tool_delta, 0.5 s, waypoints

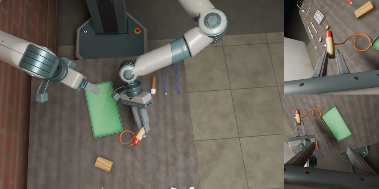R -195 835 270, 22 97 9, -86 15 48, 104. L 21 1044 146, 23 65 -73, -74 60 31, 24. Camera 2003, 1 96 27, 100 -1 0

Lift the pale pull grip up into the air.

R502464471513491532494 L530463446520522549497
